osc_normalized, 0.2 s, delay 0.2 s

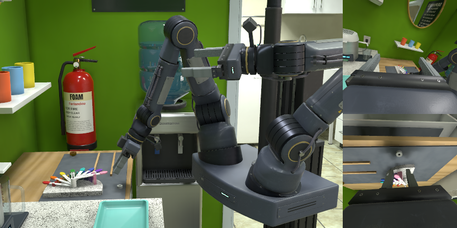R 419 -267 83, 50 -16 -85, 29 96 -1, 34. L 355 160 500, 69 -72 -7, -68 -68 29, 110. Base. Camera 834 985 600, -44 -87 -24, -89 45 0

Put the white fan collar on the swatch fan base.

[-0.006, 0.001, -0.056, 0.003, 0.002, 0.016, 0.39, 0.002, 0.000, -0.001, 0.000, 0.000, 0.000, -1.00, 0.000, 0.000, 0.000]
